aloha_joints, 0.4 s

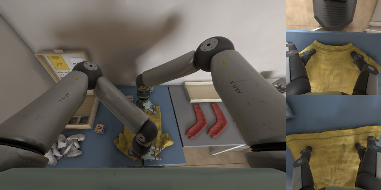R joints 98 0 -132 87 -49 9 -92, 500 -3 840, 0 0 -100, 0 -100 0, 119, tips 0 -70 146, 23 91 139, 0 67 148, -23 92 138. L joints 84 -3 -120 126 -69 -22 126, 232 4 839, 0 0 -100, 0 100 0, 96, tips 0 58 144, 23 -100 132, 0 -56 147, -23 -103 129. Torso joints 789. Base. Head 0 52. Camera 130 0 1509, 61 0 -79, 0 -100 0
[1.463, -0.044, -2.096, 2.193, -1.200, -0.387, 2.193, 0.76, 0.000, 0.058, 0.144, 0.023, -0.100, 0.132, 0.000, -0.056, 0.147, -0.023, -0.103, 0.129, 1.702, -0.006, -2.300, 1.524, -0.849, 0.159, -1.605, 0.94, 0.000, -0.070, 0.146, 0.023, 0.091, 0.139, 0.000, 0.067, 0.148, -0.023, 0.092, 0.138, 0.789, 0.000, 0.000, 0.000, 0.000, 0.909]

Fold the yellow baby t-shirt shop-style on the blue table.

[1.525, -0.022, -2.037, 2.256, -1.231, -0.326, 2.233, 0.69, 0.000, 0.052, 0.145, 0.023, -0.101, 0.130, 0.000, -0.049, 0.148, -0.023, -0.101, 0.131, 1.718, 0.055, -2.185, 1.568, -0.969, 0.148, -1.476, 0.73, 0.000, -0.060, 0.148, 0.023, 0.084, 0.142, 0.000, 0.051, 0.151, -0.023, 0.087, 0.142, 0.789, 0.000, 0.000, 0.000, 0.000, 0.910]
